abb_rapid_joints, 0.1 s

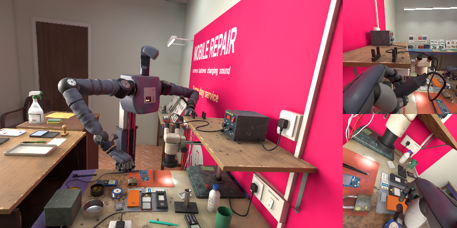R joints 42 96 -91 110 53 4 20, 381 -432 108, 16 7 -99, 91 38 17, 0, tips 17 37 106, 19 57 108, 6 43 74, -10 40 66, -22 39 60. L joints 66 71 -86 137 42 -16 73, 398 67 312, -5 -71 -70, -86 39 -33, 25, tips 16 -26 124, 23 -66 125, 6 -66 125, -10 -43 56, -22 -41 51. Torso joints 761. Base. Camera 1062 -1046 630, -56 80 -21, 80 59 9
T_ROB_R: MoveAbsJ [41.9,96.0,-90.8,110.1,53.3,4.1,19.8], vmax, fine, tool0;
T_ROB_R: g_MoveTo 0.0;
T_ROB_R: Set_thumb [17.4,36.7,106.4];
T_ROB_R: Set_index [18.8,57.2,107.8];
T_ROB_R: Set_middle [6.4,43.3,74.1];
T_ROB_R: Set_ring [-9.5,40.4,66.1];
T_ROB_R: Set_little [-21.7,39.2,59.5];
T_ROB_L: MoveAbsJ [65.5,70.5,-86.1,136.7,41.8,-16.0,73.0], vmax, fine, tool0;
T_ROB_L: g_MoveTo 24.6;
T_ROB_L: Set_thumb [15.7,-26.3,124.1];
T_ROB_L: Set_index [23.2,-65.7,125.2];
T_ROB_L: Set_middle [5.6,-66.0,124.9];
T_ROB_L: Set_ring [-10.3,-43.1,56.2];
T_ROB_L: Set_little [-21.9,-41.3,50.8];
Set_torso [761.3];
Set_base [0.0,0.0,0.0];

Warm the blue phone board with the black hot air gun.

T_ROB_R: MoveAbsJ [41.8,96.0,-90.8,110.1,53.2,4.1,19.8], vmax, fine, tool0;
T_ROB_R: Set_thumb [17.5,36.5,106.3];
T_ROB_R: Set_index [18.8,56.3,107.7];
T_ROB_R: Set_middle [6.4,43.3,74.3];
T_ROB_R: Set_ring [-9.5,40.4,66.2];
T_ROB_R: Set_little [-21.5,39.2,59.6];
T_ROB_L: MoveAbsJ [81.3,71.2,-90.3,136.7,57.8,-22.4,59.7], vmax, fine, tool0;
T_ROB_L: g_MoveTo 9.7;
T_ROB_L: Set_thumb [20.7,-66.4,106.0];
T_ROB_L: Set_index [21.1,-46.2,118.0];
T_ROB_L: Set_middle [5.3,-49.1,117.8];
T_ROB_L: Set_ring [-10.6,-42.6,55.8];
T_ROB_L: Set_little [-21.3,-40.9,51.6];
